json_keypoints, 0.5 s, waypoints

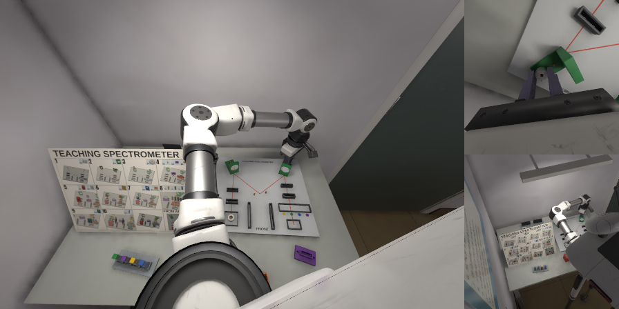R 599 -417 43, 0 0 -100, -37 93 0, 23. Base. Head -20 48. Camera 244 -27 612, 63 -23 -74, -34 -94 0
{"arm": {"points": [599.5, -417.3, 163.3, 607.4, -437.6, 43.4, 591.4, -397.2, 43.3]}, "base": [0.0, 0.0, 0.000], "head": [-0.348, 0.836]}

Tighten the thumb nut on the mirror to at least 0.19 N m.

{"arm": {"points": [599.6, -417.4, 163.3, 587.2, -429.9, 43.4, 611.6, -405.0, 43.3]}, "head": [-0.350, 0.837]}
